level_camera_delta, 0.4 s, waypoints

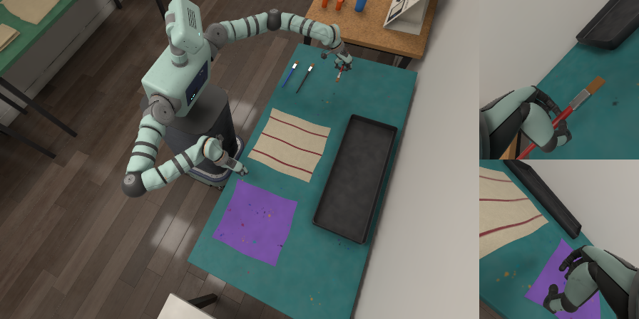R -110 1018 405, 1 100 -1, 89 -1 -45, 17, tips 14 19 91, 14 60 92, 5 37 63. L 402 1034 932, 1 100 -1, -93 1 36, 2, tips 14 -27 90, 16 -47 92, 5 -37 53. Base. Camera 1117, -9 91 41, 99 10 0

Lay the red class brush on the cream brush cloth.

R508507491501500501500t500500500i500500500m500500500 L508507491501500501498t500493497i501507497m500500500 B502499500
